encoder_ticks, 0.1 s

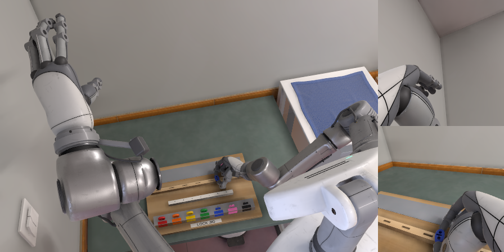R joints 33 59 -86 111 -18 -51 151, 553 -200 28, 28 52 -81, 88 -48 0, 10, tips 17 32 122, 18 68 124, 7 47 75, -11 44 67. L joints 83 10 15 137 17 -101 37, 504 146 853, 77 -62 -17, -35 -19 -92, 104, tips 9 10 133, 25 -112 135, 6 -113 135, -11 -113 131. Torso joints 810. Base. Camera -7 313 1235, 52 -39 -76, -66 -75 -8
2428,2720,1074,3315,1841,1464,3768,10,17,32,122,18,68,124,7,47,75,-11,44,67,2996,2160,2213,3609,2245,894,2471,104,9,10,133,25,-112,135,6,-113,135,-11,-113,131,810,0,0,2048

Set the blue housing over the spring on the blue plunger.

2455,2733,1058,3347,1878,1446,3724,0,17,36,121,19,64,122,7,47,72,-11,44,64,2996,2160,2214,3609,2245,894,2471,104,9,10,133,25,-112,135,6,-113,135,-11,-113,131,810,0,0,2048
